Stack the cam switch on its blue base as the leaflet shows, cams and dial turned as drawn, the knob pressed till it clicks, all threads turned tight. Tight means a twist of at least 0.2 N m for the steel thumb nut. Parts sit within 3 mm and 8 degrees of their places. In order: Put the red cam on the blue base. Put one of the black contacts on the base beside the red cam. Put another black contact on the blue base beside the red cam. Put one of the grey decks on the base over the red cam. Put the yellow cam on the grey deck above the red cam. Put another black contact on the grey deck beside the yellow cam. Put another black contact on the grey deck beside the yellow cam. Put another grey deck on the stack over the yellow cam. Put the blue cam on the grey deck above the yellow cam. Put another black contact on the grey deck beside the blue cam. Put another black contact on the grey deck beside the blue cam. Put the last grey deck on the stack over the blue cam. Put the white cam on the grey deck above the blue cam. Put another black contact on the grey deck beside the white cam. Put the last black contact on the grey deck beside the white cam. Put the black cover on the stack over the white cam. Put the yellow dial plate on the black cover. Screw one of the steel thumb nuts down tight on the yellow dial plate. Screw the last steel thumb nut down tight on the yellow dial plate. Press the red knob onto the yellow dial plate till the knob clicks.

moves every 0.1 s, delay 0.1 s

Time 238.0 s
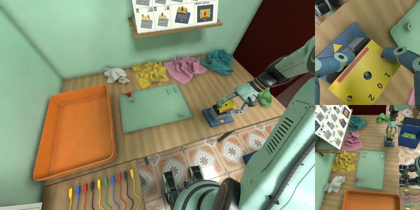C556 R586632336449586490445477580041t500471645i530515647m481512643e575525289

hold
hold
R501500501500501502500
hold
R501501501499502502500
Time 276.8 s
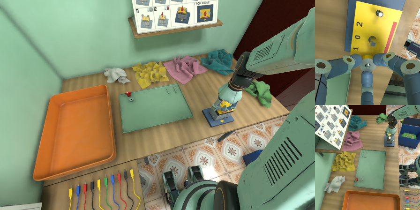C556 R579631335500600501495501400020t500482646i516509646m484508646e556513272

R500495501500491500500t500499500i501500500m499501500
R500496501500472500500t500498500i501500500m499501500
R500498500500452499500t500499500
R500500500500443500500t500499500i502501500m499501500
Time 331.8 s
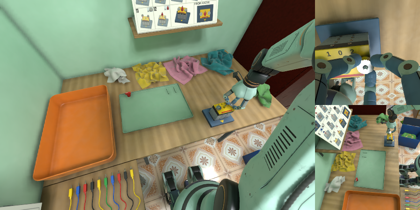C556 R597632340501600501593500464017t500482646i513506646m488513646e562516279

R498499499500485500500t500501500i500499500m501500500
R498499498499485500500t500498500i502501500m498501500
R499498498499490500500t500496500i503502500m496501500
R500492499500494500500
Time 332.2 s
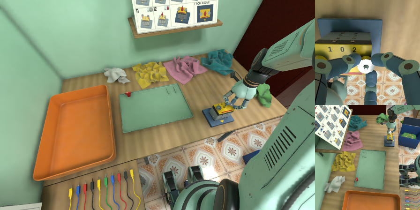C556 R596631340501600501598499479021t500480647i515507647m488514646e562516279

R500486500
R500484500t500501500i502502500m498500500
R500485500t500501500i503502500m497498500
R500491500i503502500
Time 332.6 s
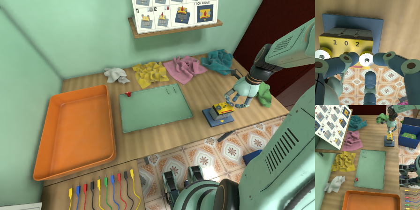C556 R596626340501600501599499484026t500477647i517509646m484514646e561515276

Rt500499500i502502500m498498500
R500500500
Rm499499500
R498499500t500501500
R490498502500497500500t500504498i495497498m504497498
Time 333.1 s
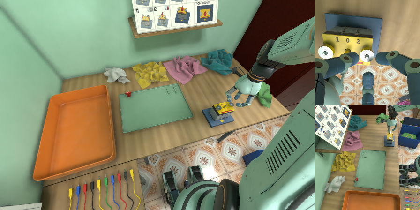C556 R596624340501600501599499484029t500477647i520511646m481512646e561514275

R479498506500494500500t500501500i500500501m500499500
R464498510500490500500t500503499i496498499m504497499
R452498512500486501500t500507497i492495496m508495496
R445502514500484501500t500499501i501500501m499501501
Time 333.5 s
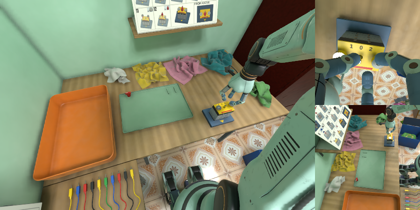C556 R587623342501600501600499493024t500480646i518510646m483510646e558514274

R442506515500484500500
R440509515500483500500i505503502
R440510515500483501500
R440509515500483501500
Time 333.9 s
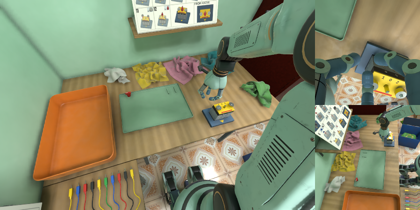C556 R561625349501600501598498518025t500479647i518510647m483510646e552515277

R439510516500483501500
R439510516500483501500
R440510516500482501500
R440510515500483501500
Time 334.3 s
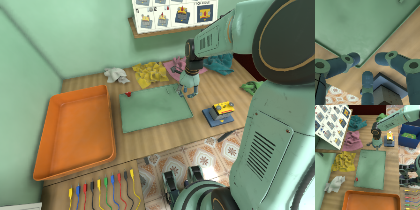C556 R535629356501600500590499543026t500479647i518510646m482511647e545519284

R440510516500483501500
R439510516500482501500
R441510516500483502500
R440511516500483502500
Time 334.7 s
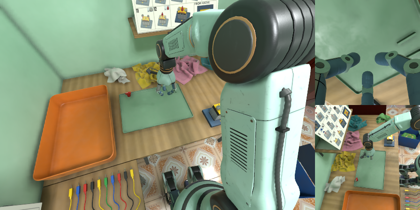C556 R508633363501600500576499565026t500479647i518510646m482511647e535527293

R439511516500483501500
R439510516500483501500
R441510515501483501500
R445510514501484501500
